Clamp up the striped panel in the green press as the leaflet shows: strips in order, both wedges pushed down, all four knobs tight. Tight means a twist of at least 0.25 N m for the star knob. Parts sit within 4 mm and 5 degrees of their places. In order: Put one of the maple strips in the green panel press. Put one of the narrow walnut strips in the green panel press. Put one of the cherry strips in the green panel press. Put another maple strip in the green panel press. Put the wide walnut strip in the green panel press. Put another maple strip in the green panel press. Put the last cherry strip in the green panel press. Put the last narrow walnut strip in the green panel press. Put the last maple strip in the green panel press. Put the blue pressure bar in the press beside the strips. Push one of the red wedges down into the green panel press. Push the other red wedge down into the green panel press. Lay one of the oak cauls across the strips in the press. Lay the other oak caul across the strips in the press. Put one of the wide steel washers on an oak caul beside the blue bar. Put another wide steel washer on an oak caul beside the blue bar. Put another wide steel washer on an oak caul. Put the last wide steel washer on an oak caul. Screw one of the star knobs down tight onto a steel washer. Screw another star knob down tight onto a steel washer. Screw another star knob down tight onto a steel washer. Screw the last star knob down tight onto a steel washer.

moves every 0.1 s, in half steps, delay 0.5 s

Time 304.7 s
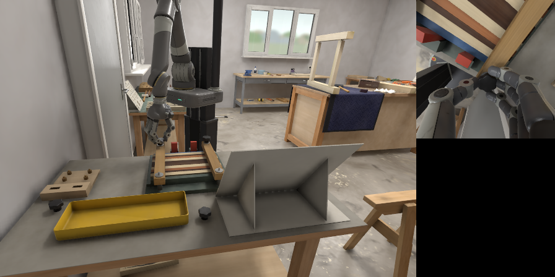C522 R446599488497600498421497439032t500475674i530512674m500530678r470511674e454444538

R495498497500546500500
R495496497500518500500
hold
hold
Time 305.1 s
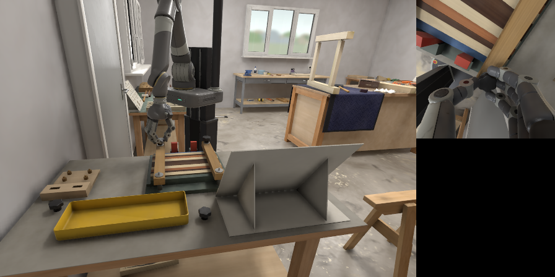C522 R446599488497600499411496454032t500475675i530512674m500530678r470511674e455444538

hold
Rt500512496m500489497
Rt500501500m500499500
Rt500499500i500502500m500501500r500502500
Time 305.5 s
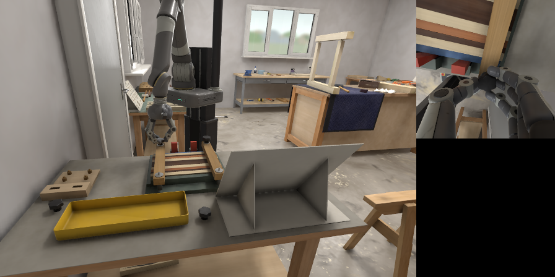C522 R446599488496600499406496465032t500475675i530512674m500530678r470511674e457444537

R495498497t500498499i500503500m500503500r500503500
Rt500498499i500505500m500504500r500505500
Rt500493500i500514502m500508500r500514502
Rt500491500i500516503m500505500r500518503
Rt500491500i500514503m500500499r500515503
Rt500497500i500509502r500510502
Rt500500501m500497500
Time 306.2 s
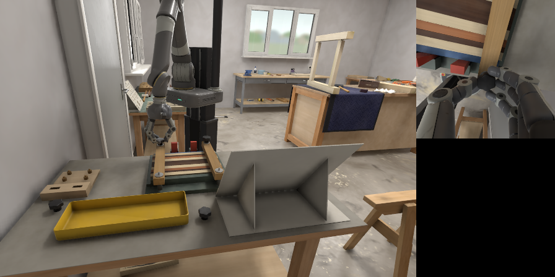C522 R446599488497600499406496466040t500470675i530515674m500533678r470513674e457444537

R501488501i500503501r500503501
R501466501
R494458490499492499500t500501500
R482468471496478498500
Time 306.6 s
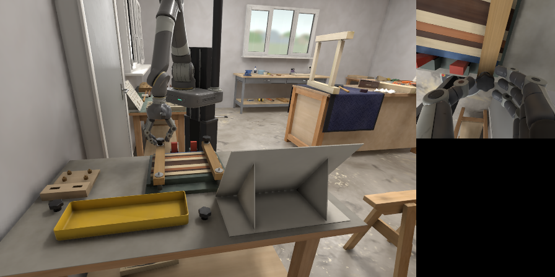C522 R445599487497600499406496467051t500462675i530530677m500537678r470530677e457444537

R469478447492462497500
R456482424488444495500
R450482413486436494500
R448482412488436489500
